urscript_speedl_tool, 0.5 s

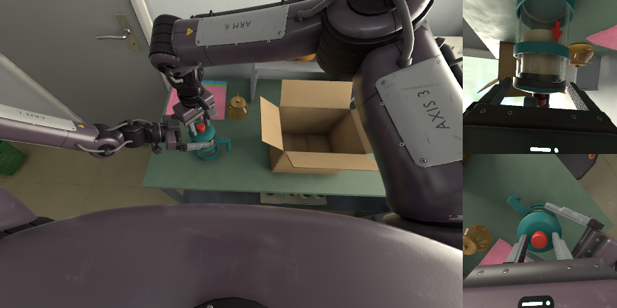R -103 462 340, 0 100 0, -71 0 -70, 46. L -104 486 340, 89 34 29, -31 0 95, 108. Base. Camera 1432, 0 89 46, 100 0 0

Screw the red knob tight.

speedl(in_tool([0.000, 0.001, -0.123, 0.00, 0.00, 0.00]), a=5) # right
rq_move(148) # right
speedl(in_tool([0.003, 0.004, -0.157, 0.00, 0.00, 0.00]), a=5) # left
rq_move(5) # left
set_base([0.000, 0.000, 0.000])
